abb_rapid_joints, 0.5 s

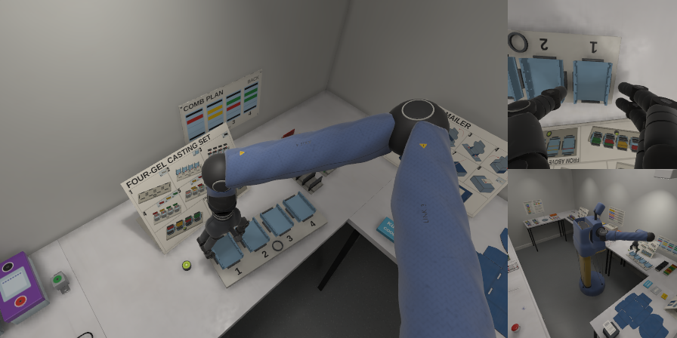R joints 101 44 -117 114 -70 0 63, 681 -243 97, 0 0 -100, -9 100 0, 88, tips 0 -56 176, 15 54 178, -15 54 178. Torso joints 732. Base. Camera 268 -77 1001, 55 -34 -77, -47 -88 5
MoveAbsJ [101.5,43.5,-116.6,113.9,-69.7,0.0,63.1], vmax, fine, tool0;
g_MoveTo 88.2;
Set_thumb [0.0,-56.3,176.4];
Set_index [15.2,54.4,177.9];
Set_middle [-15.2,54.4,178.0];
Set_torso [732.2];
Set_base [0.0,0.0,0.0];

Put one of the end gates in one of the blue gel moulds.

MoveAbsJ [101.4,43.7,-116.6,113.8,-69.6,0.1,62.8], vmax, fine, tool0;
g_MoveTo 88.3;
Set_thumb [0.0,-55.8,176.4];
Set_index [15.2,54.8,177.9];
Set_middle [-15.2,54.9,178.0];
Set_base [17.0,-58.0,1.1];
